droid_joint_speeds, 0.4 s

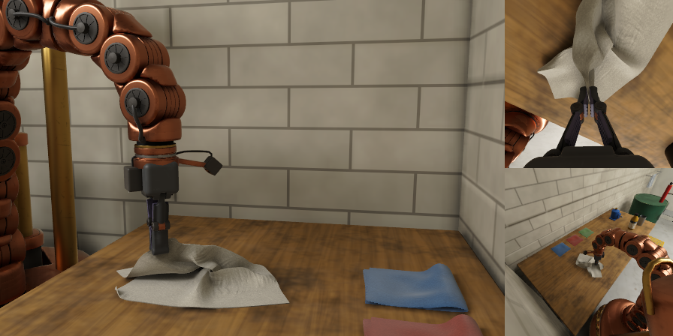R joints -35 4 3 23 -5 25 -50, 424 237 67, 0 0 -100, 100 -9 0, 2. Torso joints 445. Camera 1121 -24 297, -84 52 -15, 53 85 0

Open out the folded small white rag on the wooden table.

[0.02, 0.01, 0.01, 0.01, -0.01, -0.03, -0.01, 1.00, 0.000]
